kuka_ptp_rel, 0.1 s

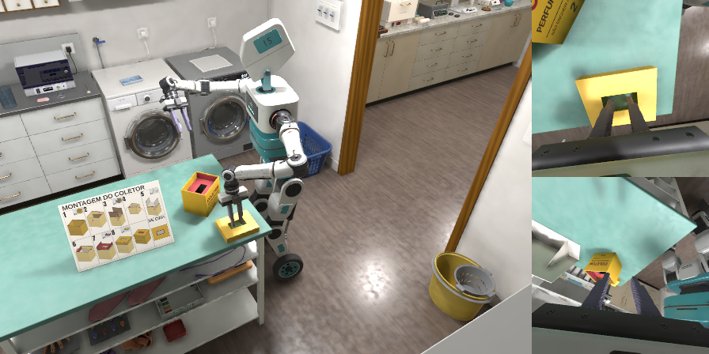R joints 79 32 -55 80 -69 92 110, 497 -58 260, -16 66 -73, -88 -42 -20, 50. L joints 89 82 -103 110 -104 85 -50, 370 471 38, -3 20 -98, -99 -16 0, 30. Torso joints 389. Base. Camera 687 1789 1348, -26 -75 -61, -95 32 1

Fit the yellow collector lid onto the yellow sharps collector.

L: PTP_REL {A1 -0.26, A2 -0.03, A3 -0.13, A4 -0.13, A5 -0.17, A6 -0.37, A7 0.00}
L: GRIP(69.7)
